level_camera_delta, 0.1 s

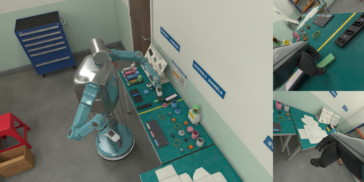R -224 1206 699, 1 100 0, 82 -1 -57, 38, tips 15 20 125, 21 73 125, 4 73 125. L 116 1511 1356, 0 100 0, -28 0 96, 36, tips 15 -21 124, 21 -72 125, 4 -72 125. Base. Camera 1536, -5 71 70, 100 7 0

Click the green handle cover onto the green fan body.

R500500500500500500501t500499500 L499512501500500500499t500499500i500500500m500501500
